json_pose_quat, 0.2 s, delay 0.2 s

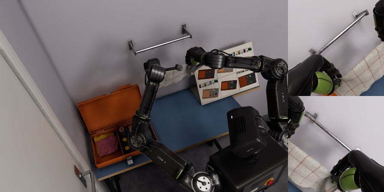R 520 -41 408, 50 1 -87, 87 2 50, 0, tips 15 40 124, 21 54 126, 4 52 126, -13 50 121, -28 49 109. L 545 137 409, 37 -13 -92, -88 27 -39, 0, tips 15 -42 123, 22 -55 127, 4 -55 125, -12 -50 121, -28 -50 109. Base. Camera -305 486 1152, 69 -21 -69, -42 -89 -15
{"right": {"position": [0.520, -0.041, 0.408], "rotation": [0.181, 0.676, 0.690, 0.185], "gripper": 0.000, "thumb": [0.015, 0.040, 0.124], "index": [0.021, 0.054, 0.126], "middle": [0.004, 0.052, 0.126], "ring": [-0.013, 0.050, 0.121], "little": [-0.028, 0.049, 0.109]}, "left": {"position": [0.545, 0.137, 0.409], "rotation": [0.114, -0.581, 0.789, -0.165], "gripper": 0.000, "thumb": [0.015, -0.042, 0.123], "index": [0.022, -0.055, 0.127], "middle": [0.004, -0.055, 0.125], "ring": [-0.012, -0.050, 0.121], "little": [-0.028, -0.050, 0.109]}, "base": [0.000, 0.000, 0.000]}

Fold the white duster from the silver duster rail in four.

{"right": {"position": [0.521, -0.040, 0.341], "rotation": [0.105, 0.681, 0.715, 0.121], "thumb": [0.017, 0.053, 0.119], "index": [0.020, 0.044, 0.122], "middle": [0.004, 0.048, 0.124], "ring": [-0.013, 0.050, 0.122], "little": [-0.028, 0.050, 0.109]}, "left": {"position": [0.545, 0.137, 0.341], "rotation": [0.063, -0.577, 0.807, -0.108], "thumb": [0.016, -0.055, 0.119], "index": [0.020, -0.044, 0.122], "middle": [0.004, -0.052, 0.124], "ring": [-0.012, -0.051, 0.121], "little": [-0.028, -0.051, 0.109]}}
